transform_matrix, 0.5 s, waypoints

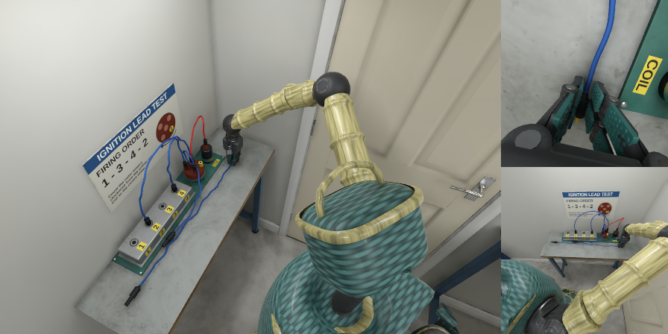R 836 -302 18, 0 0 -100, 91 40 0, 15. Base. Camera 32 272 1129, 49 -42 -76, -62 -78 3
matrix: -0.405 0.914 -0.001 0.836 0.914 0.405 -0.002 -0.302 -0.002 -0.002 -1.000 0.018; gripper: 0.015
base: 0.000 0.000 0.000

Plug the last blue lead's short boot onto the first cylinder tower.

matrix: -0.411 0.912 -0.004 0.836 0.912 0.411 -0.008 -0.302 -0.005 -0.007 -1.000 0.032; gripper: 0.000
